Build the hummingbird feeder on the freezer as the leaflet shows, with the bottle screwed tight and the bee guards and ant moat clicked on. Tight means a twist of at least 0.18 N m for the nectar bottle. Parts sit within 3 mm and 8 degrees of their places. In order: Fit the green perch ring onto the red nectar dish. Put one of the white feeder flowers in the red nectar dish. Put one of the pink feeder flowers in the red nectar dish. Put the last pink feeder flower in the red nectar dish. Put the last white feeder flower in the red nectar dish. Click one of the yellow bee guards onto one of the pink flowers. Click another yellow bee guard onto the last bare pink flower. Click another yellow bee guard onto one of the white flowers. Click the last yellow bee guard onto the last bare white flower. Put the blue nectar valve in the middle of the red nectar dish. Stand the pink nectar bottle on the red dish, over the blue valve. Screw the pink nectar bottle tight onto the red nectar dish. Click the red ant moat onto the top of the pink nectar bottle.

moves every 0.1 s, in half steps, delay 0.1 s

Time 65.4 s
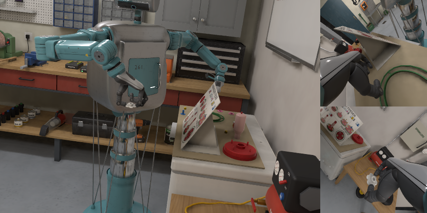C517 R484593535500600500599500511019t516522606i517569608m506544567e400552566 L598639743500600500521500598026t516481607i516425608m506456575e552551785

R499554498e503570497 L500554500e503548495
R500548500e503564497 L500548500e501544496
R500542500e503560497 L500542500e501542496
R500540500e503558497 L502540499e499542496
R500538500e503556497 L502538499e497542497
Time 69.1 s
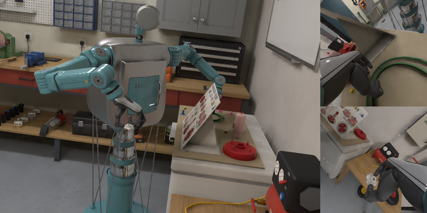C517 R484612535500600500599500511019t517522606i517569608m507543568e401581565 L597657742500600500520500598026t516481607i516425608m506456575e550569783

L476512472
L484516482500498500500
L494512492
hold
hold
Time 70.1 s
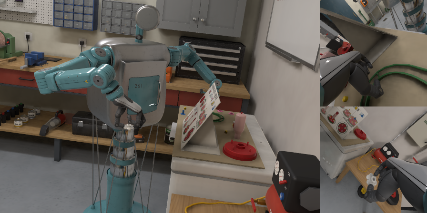C517 R484612535500600500599500511019t517522606i517569608m507543568e401581565 L592663736499600500517500598026t516481607i516425608m506456575e551570783

L500526500
L500518500
hold
hold
Lt501497499i500503500
Lt501495500i500505501
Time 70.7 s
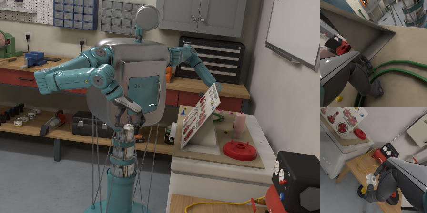C517 R484612535500600500599500511019t517522606i517569608m507543568e401581565 L592668736500600500517500598026t516482607i516425607m506456575e553572782

Li501505500
L500502502i501505500
Li500505500
Li500505501
Lt500497500i500505501
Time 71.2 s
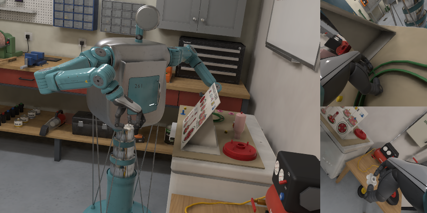C517 R484612535500600500599500511019t517522606i517569608m507543568e401581565 L592668736499600500517500599018t517477607i517431607m506456575e553572782

Li501505500
Lt501496500i501505500
Lt501498500i500501500
Rt499501499 Lt500499499i500502499m500500499
Lt500497498i501505498m500500497
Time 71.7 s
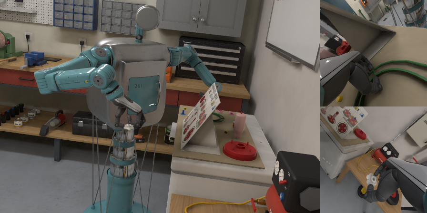C517 R484612535500600500599500511019t517522606i517569608m507543568e401581565 L592668736499600500517500598013t517474607i518434608m506456575e553572782

L500500502t500494497i501507497
L500490502m500500497
L500476500t500494498i501508498m500500497
L508458494m500500497
L516442484m500500497
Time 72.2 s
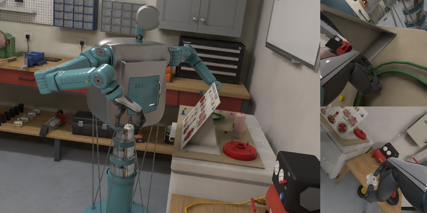C517 R484612535500600500599500511019t517522606i517569608m507543568e401581565 L593664736499600500517500599012t517473607i518436607m506456570e552571783

L532430468498502502500t500493497i501507497m500500497
L544424454496504504500
L554428442496506506500m500500497
L558432434496508506500
L557438428496510508500m500500497
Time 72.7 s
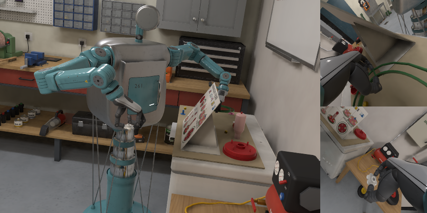C517 R484612535500600500599500511019t517522606i517569608m507543568e401581565 L603646725496600498521503598011t517473607i518436607m506456566e557567781

L555442426496510508500
L555448422494508508500
L555450418494506508500m500499499
L555452416496502506500
L553456414496498506500
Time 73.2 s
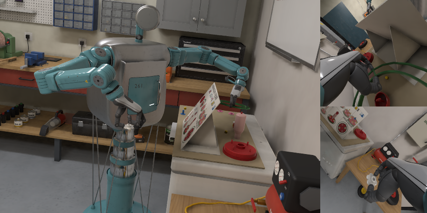C517 R484612535500600500599500511019t517522606i517569608m507543568e401581565 L618631703488599494527509596012t517473607i518436607m506456563e575569768

L549460412496492506500
L547462410498488504500
L547466410500480500500
L543468408500472498500e532490450
L539472412500468498500
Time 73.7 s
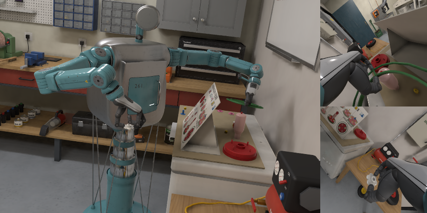C517 R484612535500600500599500511019t517522606i517569608m507543568e401581565 L631620679485598491516512598012t517473607i518436607m506455563e589570751

L535476416500464496500
L529484422502462496500
L525486426502462496500
L524490432504462496500
L520492436504462496500
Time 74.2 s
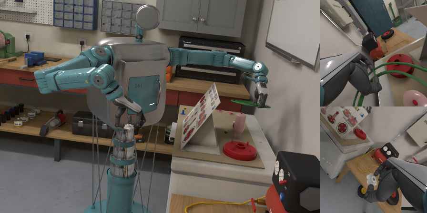C517 R484612535500600500599500511019t517522606i517569608m507543568e401581565 L640615657491599488483510598012t517473607i518436607m506455563e594568740

L516496438504462496500
L516500438504462496500e512482460
L512504438504460498500e512480454
L510506440506460498500e510484450
L508514444506462498500e510486444
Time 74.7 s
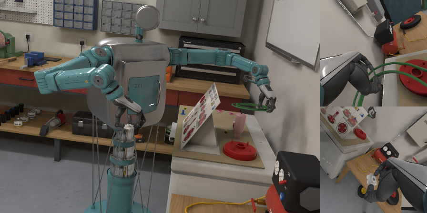C517 R484612535500600500599500511019t517522606i517569608m507543568e401581565 L644615641497600491450506586012t517473607i518436607m506455563e597564730

L504520448504462498500e508484442
L500528452504460500500e506494442
L496536456504460500500e504500442
L492548466504462500500
L490552474504462500500
